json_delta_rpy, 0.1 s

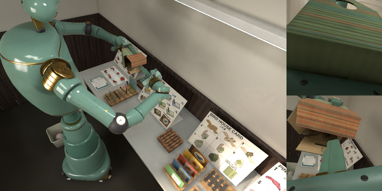R 464 -179 1361, -3 100 1, 88 2 47, 0. L 450 -86 1372, 2 -100 0, 1 0 -100, 91. Base. Camera 59 -878 1981, 36 59 -72, 89 -46 6

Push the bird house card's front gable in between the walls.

{"right": {"position": {"x": -5.0, "y": -1.4, "z": -0.6}, "rotation": {"roll": 0.4, "pitch": -7.5, "yaw": 0.2}}, "left": {"grip": 0.80}}
